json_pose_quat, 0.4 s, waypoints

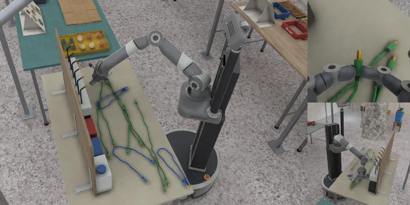R 781 -103 865, 30 -42 -86, -51 -83 23, 7, tips 0 -17 158, 30 94 176, 0 13 161, -30 108 171. Base. Camera 231 1498 2454, 5 -68 -73, -98 -17 9
{"arm": {"position": [0.781, -0.103, 0.865], "rotation": [0.176, 0.935, -0.232, 0.203], "gripper": 0.007, "thumb": [0.000, -0.017, 0.158], "index": [0.030, 0.094, 0.176], "middle": [0.000, 0.013, 0.161], "ring": [-0.030, 0.108, 0.171]}, "base": [0.000, 0.000, 0.000]}

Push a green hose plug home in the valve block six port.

{"arm": {"position": [0.782, -0.106, 0.865], "rotation": [0.166, 0.954, -0.086, 0.234], "gripper": 0.000, "thumb": [0.000, 0.001, 0.146], "middle": [0.000, -0.018, 0.137], "ring": [-0.030, 0.108, 0.170]}}
